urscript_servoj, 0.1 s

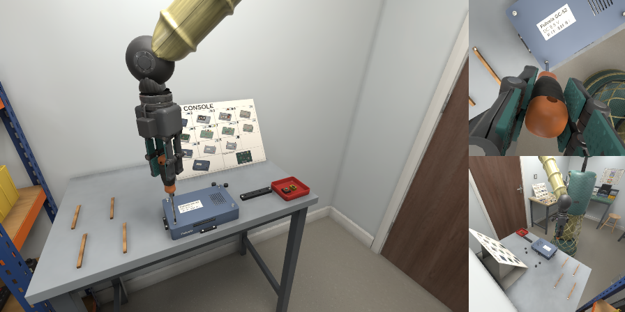R joints 136 19 28 105 134 49 117, 734 -134 221, 0 0 -100, -96 -28 0, 31. Torso joints 664. Base. Camera 329 110 472, 57 -70 -44, -77 -63 1
servoj([2.3736, 0.3330, 0.4973, 1.8265, 2.3454, 0.8582, 2.0461])
rq_move(185)
set_torso([0.664])
set_base([0.000, 0.000, 0.0000])

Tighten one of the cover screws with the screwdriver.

servoj([2.3287, 0.4065, 0.5872, 1.8272, 2.2329, 0.9306, 1.6531])
rq_move(206)
set_base([0.000, 0.000, -0.0002])
